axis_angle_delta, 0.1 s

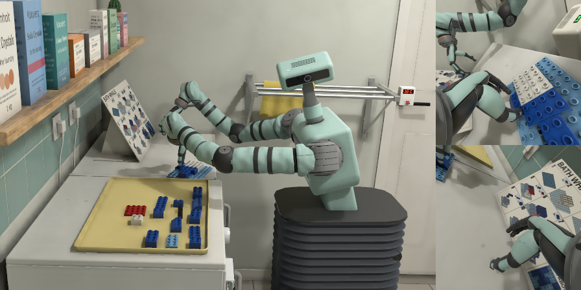R 640 -414 926, -1 0 -100, 86 51 -1, 64, tips 13 1 104, 18 78 105, 3 78 105. L 580 -134 884, 0 0 -100, 15 99 0, 24, tips 12 -13 103, 12 -61 105, 6 -38 52. Base. Camera 497 1695 1527, -3 -95 -30, -100 2 4

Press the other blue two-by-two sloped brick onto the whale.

right position: 0.0 0.0 0.0; gripper: 6.4; thumb: -0.1 0.0 0.0; index: 0.0 0.0 0.0; middle: 0.0 0.0 0.0
left position: 0.0 1.3 2.4; rotation: 0.02 0.01 1.00 5.5; gripper: 2.3; thumb: 0.1 -0.2 0.1; index: 0.1 -0.2 0.1; middle: 0.0 0.1 0.7
base: 0.0 0.0 0.0
